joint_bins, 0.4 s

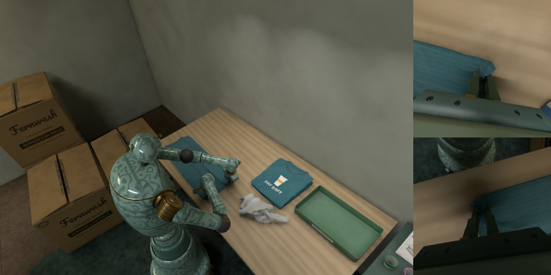R joints 48 25 -75 111 83 -106 109, 341 -35 15, -2 17 -99, -4 98 17, 16. L joints 69 -18 -73 27 81 -102 -100, 536 -23 15, 0 16 -99, 5 -99 -16, 14. Torso joints 344. Base. Camera -5 -960 1428, 31 68 -67, 84 -52 -14

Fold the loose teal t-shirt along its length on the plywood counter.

127 129 129 129 126 130 126 25 127 130 129 131 129 126 129 20 128 128 128 128
